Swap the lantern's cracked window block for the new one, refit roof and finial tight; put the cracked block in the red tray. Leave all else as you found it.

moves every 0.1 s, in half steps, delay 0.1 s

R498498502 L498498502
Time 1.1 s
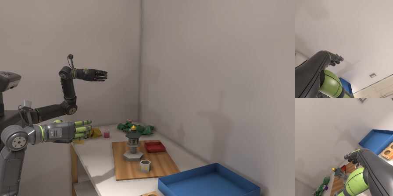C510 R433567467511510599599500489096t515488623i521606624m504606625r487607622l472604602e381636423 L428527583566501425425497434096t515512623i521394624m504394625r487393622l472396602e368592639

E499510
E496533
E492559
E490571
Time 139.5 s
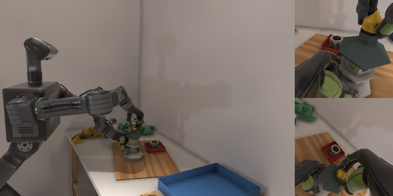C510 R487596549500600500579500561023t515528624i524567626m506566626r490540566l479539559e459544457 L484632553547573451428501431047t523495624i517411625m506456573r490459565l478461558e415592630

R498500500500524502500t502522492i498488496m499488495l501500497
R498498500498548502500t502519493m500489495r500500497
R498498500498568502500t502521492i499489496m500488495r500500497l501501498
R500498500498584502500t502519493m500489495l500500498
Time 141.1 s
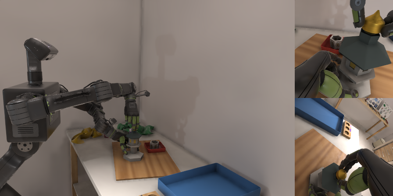C510 R487595549500600500522500402021t513529624i525564625m506565626r490541557l478541551e451542504 L484632553547573451427500431047t523496624i518411625m506456573r490459565l478461558e415592630

R500498498t501496500i499504500m500504500
Ri500503500
Ri500501500r500499502l500500501
R498498498500502500500t501498500i500501500m500502500r499501505l501499505
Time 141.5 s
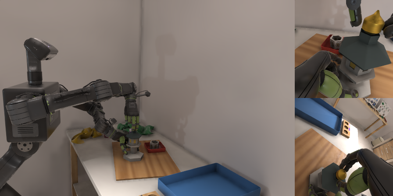C510 R487595549500600500521500402029t514525624i524569625m506569626r491541557l478541551e451541505 L484632553547573451427500431047t523496624i518411625m506456573r490459565l478461558e415592630

Rr499499505
R498500498500486500500i499501500
R498500498500458500500r500500502l500500502e515500468
R501498496502428498500r500500502e525498439
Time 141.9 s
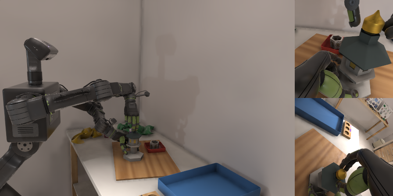C510 R487595549500600500528500404032t515523624i524570625m506571626r490540562l479540556e451541504 L484632553547573451428500431047t523496624i518411625m506456573r490459565l478461558e415592630

R501498496504404499500r500500502l500500502
R499498496504392499500r500500502e526490411
R498498498502390498500r500500502l500500502
R498500498502390498500r500500502
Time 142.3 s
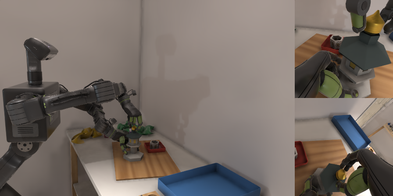C510 R487595549499600500584501446032t515523624i523570625m506571626r490540565l478540558e456539488 L484632553547573451428501431047t523496624i518411625m506456573r490459565l478461558e415592630

R498498498505388497500
R498498498504388499500l501499501
R498498498504388499500
R500498498504394499500
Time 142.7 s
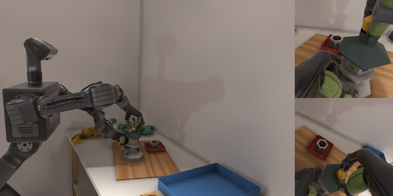C510 R487596549499600499596501527032t515523624i523570625m506571626r490540566l479539560e459539467 L484632553547573451428501431047t523496624i518411625m506456573r490459565l478461558e415592630

R501498496504406499500
R502498498504424499500
R502498498504444499500
R502500500502466500500
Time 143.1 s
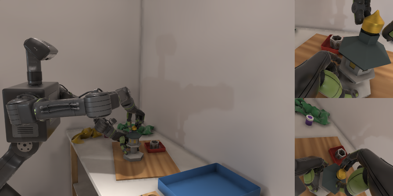C510 R487596549500600499560500580032t515523624i523570625m506571626r490540566l479539560e459545454 L484632553547573451428500431047t523496624i518411625m506456573r490459565l478461558e415592630

R500500500502486500500
hold
R498498498500500500500
Rt500504501i500495500m500494500
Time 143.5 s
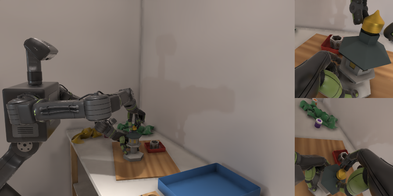C510 R487596549500600500551500586032t515523624i523570625m506571626r490540566l479539560e459547452 L484632553547573451428501431047t523496624i518411625m506456573r490459565l478461558e415592630

hold
Rt500504500i500495500m500494499
Rt500506500i500501500m500499499
Ri500501500
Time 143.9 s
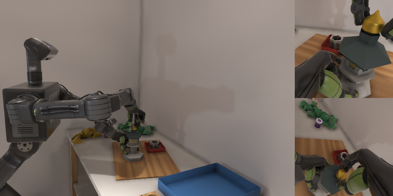C510 R487596549500600500551500586024t515527625i524566626m506566626r490540566l479539560e459547452 L484632553547573451428500431047t523496624i518411625m506456573r490459565l478461558e415592630

Rt500505500
Rt501509497i499493498m500493498r500500499l500500499
Rt502520492i499487496m500487495r500500497l500500497
Rt503528488i498483495m499483493
R500498500r500500497l501500497
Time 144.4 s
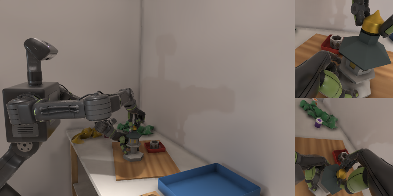C510 R487596549500600500551500586019t515531624i524565625m507565625r490540564l479539558e459547452 L484632553547573451428500431047t523496624i518411625m506456573r490459565l478461558e415592630

R500496500500504500500r500500497l501501497
R500496500500508500500t503528488m500486494r500500497
R498496500500518500500r500500497l500500498
R498496500500532500500r500500497l500500498
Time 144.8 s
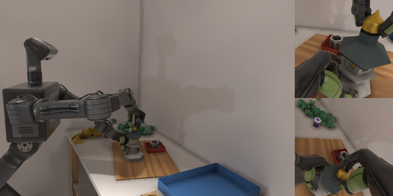C510 R487596549500600500557500582018t514532624i524564625m506564625r490540560l479540554e459546453 L484632553547573451428500431047t523496624i518411625m506456573r490459565l478461558e415592630

R498498500498540502500
R500498500498542502500
R500498500498542502500t506528488r500501498l500501498
R500498498498542500500
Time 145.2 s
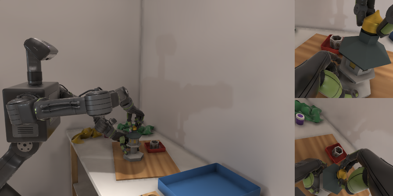C510 R487596549499600500577500564017t512532624i524564625m506565625r490540558l479540553e459544455 L484632553547573451427500431047t523496624i518411625m506456573r490459565l478461558e415592630

R498498498498542500500
R498498498498542502500t508528488r499502499l500501499
R500498498500536502500
R500498498500526500500 Lr500500499
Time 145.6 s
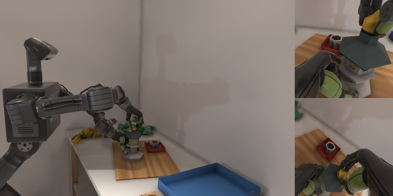C510 R487596549500600500592500538017t511532623i524564625m506565625r490541556l478541551e459541461 L484632553547573451427500431047t523496624i518411626m506456573r490459565l478461558e415592630

R500498498498518500500t510528488r500501499 Li497503500m500500499
R500498498498514500500 Lt492497500
R498498498500514502500
R498498498500516502500t511528488r500501500 Li497504500l501500499
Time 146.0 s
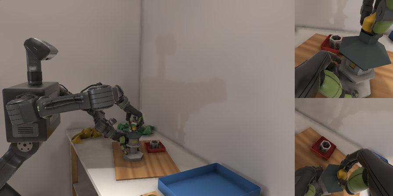C510 R487596549500600500596500526017t511532623i525563625m506565625r490543556l478542551e459540464 L484632553547573450427500431047t523496624i518410626m506456572r490459564l478461558e415592630

R500498498498516500500
R500498498498516500500 Li497503500
R498498498500516500500t512528488i497486495
R498498498500514500500
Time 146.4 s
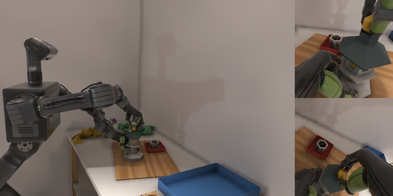C510 R487596549500600500599500515017t511532623i525563625m506565625r490543556l478542551e459539467 L484632553547573450427500432047t523496624i518410626m506456572r490459564l479461557e415592630

R500498498500514502500
R500498498500516502500 Ll500500501
R498498498498516500500t513529488
R498498498498516500500 Lm500500501
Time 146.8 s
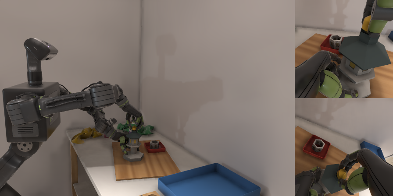C510 R487596549500600501600500505017t512532623i525563625m506565625r490543556l478542551e459539469 L484632553547573450427500432047t522496624i518410626m506456572r490459564l479461558e415592630

R500498498500516500500
R500498498500516502500
R498498498500496500500t514529488i496485495 L498498498500500500500
hold
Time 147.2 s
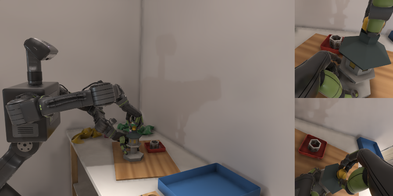C510 R487596549500600500600500496017t512532623i525563625m506564625r490543556l478542551e459539472 L484632553547573450427500432047t522495624i518410626m506456573r490459564l479461558e415592630

hold
Lt496498500r500500501
hold
Rt510521492i497489496m500490496
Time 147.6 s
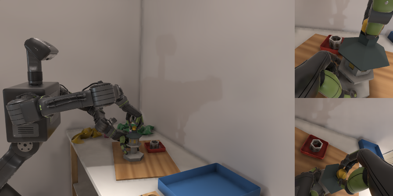C510 R487596549500600501600500501017t513532624i525564625m506564625r490543556l478542551e459539471 L484631553547573450427500432046t519495624i515411625m506456573r490459564l479461558e414592630

R498498500500496500500t503506498i499497499m500497499
R498498500500490500500t500499500i500501500m500501500
R498498500500490500500t500497500i500503500m500503500
R498498498500492500500t500494500i500505500m500505500 Li500502500
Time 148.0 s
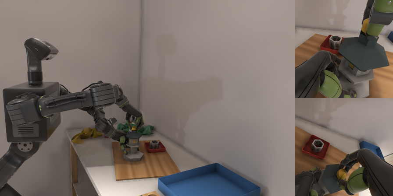C510 R487596549500600501600500506021t513530624i525565625m506565625r490543556l478542551e459539470 L484631553547573450427500432046t519495624i515411625m506456573r490459565l479461558e414592630

Rt501481500i500518500m500519500r500499502l500499501 L498504500t497500500i500501500
R498494500t502482500i499517500r500498506l500498505 L498502500t496502500i499498500m500500501r500501501l500500501
R498486500t502488500i499510500m500510500r500499504l500499504 L496496501t496504500i499497500m500500502
R498474498t501497500i499502500r500499506l501499506 L491486507i500497500
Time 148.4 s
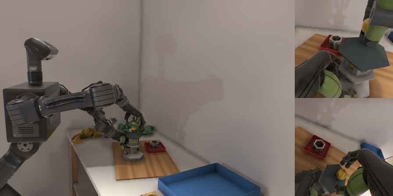C510 R487595549500600500600500509055t514513624i525582625m506583625r490541560l478540554e459539469 L484631553547573450427500432048t518496624i515410625m506456573r490460565l478461559e414592630

R497458491504500501500r500499505 L481470517t497503500i500498500
R493448483508502499500t500495500i499505500m500505500l501499504 L469456530t499503500i500497500
R485450463518504501500t500493500i499507500m500506500l500500502 L457446540502500500500e471462544
R480458446526506502500r500500501l500500501 L452440547504500503500e466452548
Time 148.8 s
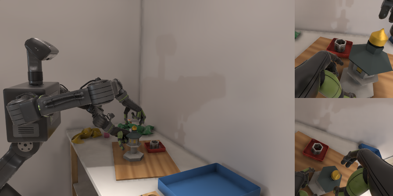C510 R486586547500600505600499508061t515509624i524585625m506586625r490540565l479539559e458535466 L479624558547573450427500432054t515500624i515406625m506456574r490460566l478461559e411589634

R476466434534508501500 L455430546507500505500e469448544
R474472429536508501500m500501500 L459426540509500509500e474448537
R476476434532506503500 L464426537509500509500e477446533
R480480444528506502500 L471434532509500507500
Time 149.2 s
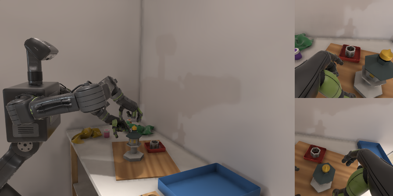C510 R482579534500596530600500503070t515504624i523589625m506589625r490541566l479539559e454537444 L469610568543578454427500431055t515501624i515406625m506456574r490460566l478461559e405578644

R485486463520504501500 L478454523507500507500
R491492478512502502500 L486472514
R495496491 L495486505502500502500
L498494502
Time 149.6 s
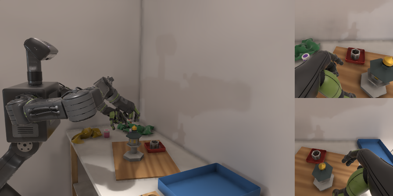C510 R479577528499591542600501500070t515504624i523589625m506589625r490541566l479539559e449541430 L465602573540581457427500431055t515501624i515406625m506456574r490460566l478461559e401571647

hold
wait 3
R496498499
R496496499
hold
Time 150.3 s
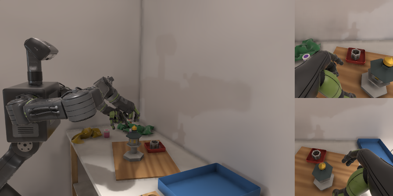C510 R479577528499591542600501500070t515504624i523589625m506589625r490541566l479539559e449541430 L465602573540581458427500431055t515501624i515406625m506456574r490460566l478461559e402570647

hold
hold
hold
hold
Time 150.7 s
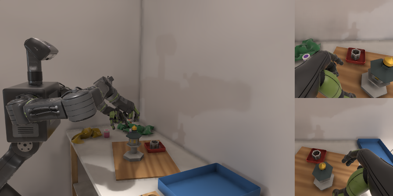C510 R479577528499591542600501500070t515504624i523589625m506589625r490541566l479539559e449540430 L465602573540581458427500431055t515501624i515406625m506456574r490460566l478461559e402571647

hold
hold
hold
hold
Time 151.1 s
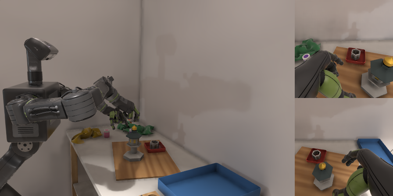C510 R479577528499591542600501500070t515504624i523589625m506589625r490541566l479539559e449540430 L465602573540581458427500431055t515501624i515406625m506456574r490460566l478461559e402571647

done
